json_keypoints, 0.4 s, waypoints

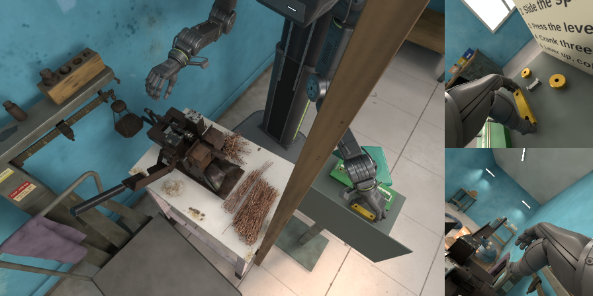R 536 -83 285, 64 18 -75, 72 20 67, 35, tips 12 15 105, 18 63 106, 3 63 105, -10 64 102, -23 65 92. L 267 574 49, 0 0 -100, 15 -99 0, 72, tips 13 1 105, 20 -83 105, 6 -84 106, -8 -33 49, -18 -34 44. Base. Camera 771 460 925, -33 -38 -87, -73 69 -2
{"right": {"points": [459.2, -104.1, 374.5, 516.5, -88.4, 266.7, 556.3, -77.6, 303.6], "thumb": [12.3, 15.3, 104.7], "index": [17.8, 63.3, 105.6], "middle": [3.0, 63.1, 105.3], "ring": [-10.5, 63.7, 102.4], "little": [-23.2, 65.2, 91.6]}, "left": {"points": [267.5, 573.8, 169.5, 273.9, 528.8, 49.3, 260.4, 619.4, 49.6], "thumb": [12.9, 0.9, 105.0], "index": [19.8, -82.6, 105.2], "middle": [5.7, -84.1, 105.9], "ring": [-8.2, -33.5, 48.8], "little": [-17.8, -33.9, 44.0]}, "base": [0.0, 0.0, 0.000]}

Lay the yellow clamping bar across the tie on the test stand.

{"right": {"points": [459.2, -103.7, 375.2, 516.4, -88.0, 267.3, 556.4, -77.1, 304.4], "thumb": [12.2, 14.6, 104.3], "index": [17.8, 64.0, 105.5], "middle": [2.6, 63.2, 105.0], "ring": [-10.5, 63.3, 102.1], "little": [-23.3, 64.9, 91.7]}, "left": {"points": [261.8, 573.5, 214.3, 258.2, 535.4, 94.2, 264.2, 612.2, 94.4], "thumb": [12.8, -13.0, 105.9], "index": [19.0, -72.1, 106.8], "middle": [5.6, -78.7, 106.4], "ring": [-8.8, -33.5, 48.2], "little": [-17.8, -34.8, 42.8]}, "base": [0.3, 0.1, 0.000]}
